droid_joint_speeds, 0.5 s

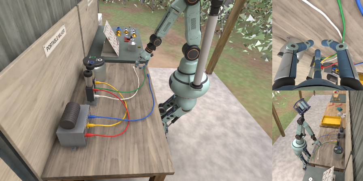R joints -10 4 145 -20 -1 -85, 365 74 968, 42 10 -90, -40 91 -9, 27, tips 0 -21 146, 18 11 146, -19 11 147. Torso joints 288. Base. Camera 215 1187 1607, 10 -77 -63, -98 -20 8

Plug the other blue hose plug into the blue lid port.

[-0.14, -0.01, -0.01, -0.92, 0.36, 1.16, 0.81, 0.000, 0.000, 0.000, 0.000, 0.000, 0.000, 0.000, 0.000, 0.000, 0.000, 0.000, 0.000, 0.000]
